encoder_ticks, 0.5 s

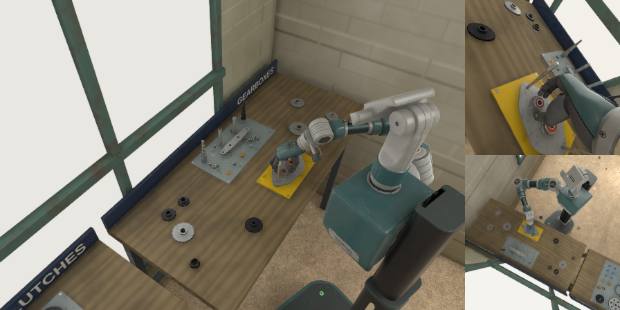R joints 56 57 -70 128 58 -59 21, 431 -66 42, 0 0 -100, 65 76 0, 35, tips 15 23 124, 23 71 125, 6 74 126, -10 41 64, -22 40 58. Torso joints 649. Base. Camera -183 626 1091, 55 -40 -73, -59 -81 0
2690,2695,1251,3505,2706,1376,2288,35,15,23,124,23,71,125,6,74,126,-10,41,64,-22,40,58,649,0,0,2048

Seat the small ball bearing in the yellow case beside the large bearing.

2703,2698,1260,3513,2724,1363,2288,33,15,23,124,23,71,125,6,71,125,-10,41,65,-21,39,59,649,0,0,2048
